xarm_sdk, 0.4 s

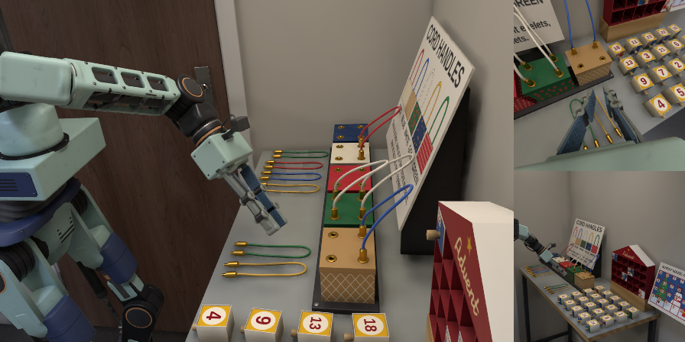R 569 -120 119, 59 -33 -73, -25 -94 22, 21. Base. Camera 725 -816 584, -22 86 -45, 98 19 -11
arm.set_servo_cartesian([569.2, -119.6, 118.9, 163.3, -39.9, -3.9])
arm.set_gripper_position(126)
base.move(0.0, 0.0, 0.0)

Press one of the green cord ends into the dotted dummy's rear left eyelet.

arm.set_servo_cartesian([514.4, -75.4, 100.3, 171.0, -15.3, -1.9])
base.move(0.0, 0.1, 0.0)
